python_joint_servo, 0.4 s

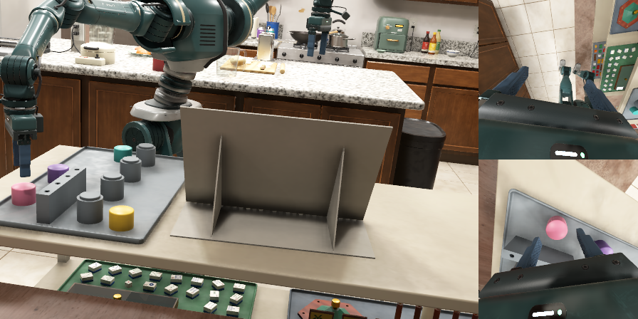R joints 59 107 -100 56 -58 64 62, 106 -777 89, 0 0 -100, -85 53 1, 69. L joints -22 127 34 117 123 -80 42, 372 282 310, 0 0 -100, 0 -100 0, 110. Torso joints 449. Base. Camera 1040 -1583 494, -43 85 -29, 88 47 8
right.servo_j([1.038, 1.873, -1.753, 0.972, -1.009, 1.122, 1.078])
right.gripper.move(0.069)
left.servo_j([-0.391, 2.217, 0.589, 2.044, 2.148, -1.397, 0.737])
left.gripper.move(0.110)
torso.move(0.449)
base.move(0.000, 0.000, 0.000)

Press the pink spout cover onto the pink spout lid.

right.servo_j([1.044, 1.848, -1.794, 0.953, -0.983, 1.096, 1.068])
left.servo_j([-0.393, 2.219, 0.590, 2.043, 2.149, -1.397, 0.737])
